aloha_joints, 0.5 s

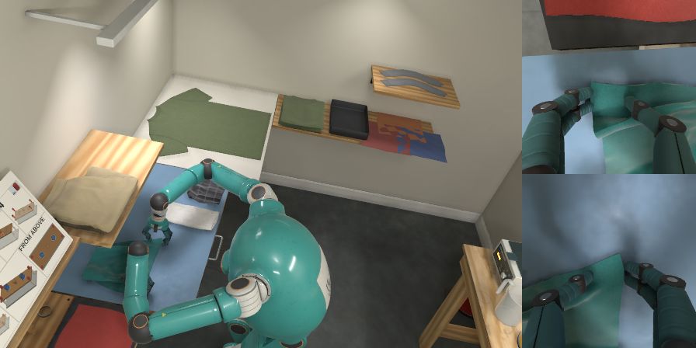R joints 88 58 -60 108 78 -91 -116, 496 -154 822, 6 0 -100, -100 -5 -6, 43, tips 0 -31 146, 12 30 147, -12 30 147. L joints 92 51 -63 105 -103 92 67, 493 101 822, 6 0 -100, 99 -11 6, 43, tips 0 31 146, 12 -30 147, -12 -30 146. Torso joints 403. Base. Camera 68 1099 2351, 2 -77 -64, -98 -14 13
[1.601, 0.883, -1.106, 1.840, -1.795, 1.601, 1.166, 0.34, 0.000, 0.031, 0.146, 0.012, -0.030, 0.147, -0.012, -0.030, 0.146, 1.529, 1.009, -1.051, 1.878, 1.362, -1.594, -2.016, 0.34, 0.000, -0.031, 0.146, 0.012, 0.030, 0.147, -0.012, 0.030, 0.147, 0.403, 0.000, 0.000, 0.000]

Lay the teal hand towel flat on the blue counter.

[1.593, 0.878, -1.112, 1.832, -1.805, 1.592, 1.161, 0.34, 0.000, 0.031, 0.146, 0.012, -0.030, 0.146, -0.012, -0.030, 0.146, 1.519, 1.004, -1.057, 1.871, 1.350, -1.583, -2.021, 0.34, 0.000, -0.030, 0.146, 0.012, 0.030, 0.147, -0.012, 0.030, 0.147, 0.403, 0.000, 0.000, 0.000]
